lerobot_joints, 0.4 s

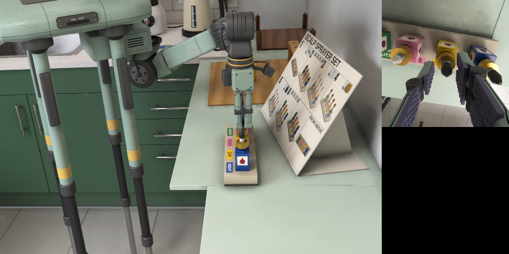R joints 45 116 83 69 -112 -105 81, 299 -572 1041, 0 0 -100, -32 -95 0, 30. Torso joints 604. Base. Camera -245 -1577 1585, 33 83 -44, 91 -40 -7
{"j1.pos": 44.8, "j2.pos": 115.5, "j3.pos": 83.1, "j4.pos": 68.5, "j5.pos": -112.0, "j6.pos": -105.0, "j7.pos": 80.8, "grip.pos": 25, "t1.pos": 603.7, "forward.pos": 0.0, "left.pos": 0.0, "turn_left.pos": 0.0}

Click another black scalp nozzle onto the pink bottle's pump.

{"j1.pos": 39.0, "j2.pos": 120.6, "j3.pos": 78.7, "j4.pos": 70.5, "j5.pos": -116.7, "j6.pos": -109.1, "j7.pos": 81.5, "grip.pos": 25, "t1.pos": 602.9, "forward.pos": 0.0, "left.pos": 0.0, "turn_left.pos": 0.0}
